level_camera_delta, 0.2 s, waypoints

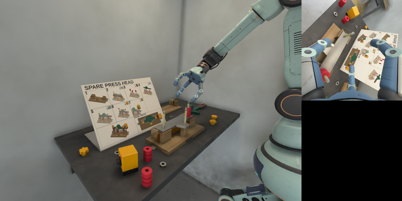R 151 162 684, -65 65 -39, -72 -36 60, 104, tips 0 -63 147, 51 29 147, -50 28 147. Base. Camera 391, 0 29 96, 100 -1 0

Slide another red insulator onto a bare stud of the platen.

R445480417500501501468t500513500i483490500m516490500 B500500500
